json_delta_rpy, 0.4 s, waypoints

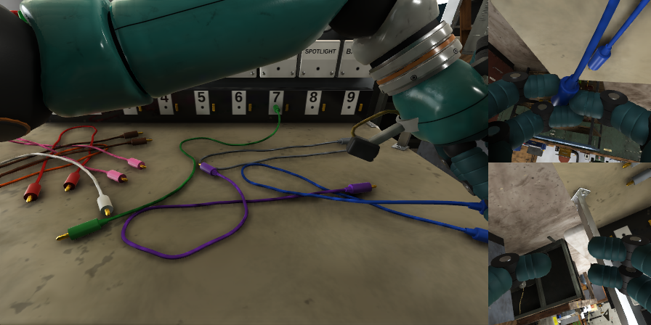R 505 -344 131, 67 0 -74, 28 93 25, 26, tips 0 -22 130, 12 21 131, -12 21 131. L 350 -240 57, -34 -58 -74, 93 -33 -17, 0, tips 0 8 129, 12 -14 131, -12 3 128. Base. Head 0 29. Camera 191 0 193, 88 0 -48, 0 -100 0

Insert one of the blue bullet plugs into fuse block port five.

{"right": {"position": {"x": -0.4, "y": -0.3, "z": 0.8}, "rotation": {"roll": 0.0, "pitch": 0.1, "yaw": -0.1}, "thumb": {"thumb_x": 0.0, "thumb_y": 0.1, "thumb_z": 0.0}, "index": {"index_x": 0.0, "index_y": -0.7, "index_z": 0.3}, "middle": {"middle_x": 0.0, "middle_y": 0.7, "middle_z": 0.1}}, "left": {"position": {"x": 10.0, "y": 0.0, "z": 80.0}, "rotation": {"roll": -7.4, "pitch": 5.8, "yaw": 4.9}, "thumb": {"thumb_x": 0.0, "thumb_y": -12.1, "thumb_z": -8.8}, "index": {"index_x": 0.0, "index_y": 15.5, "index_z": -7.8}, "middle": {"middle_x": 0.0, "middle_y": 5.5, "middle_z": -4.2}}, "base": {"forward": 0.0, "left": 0.2, "turn_left": 0.0}}
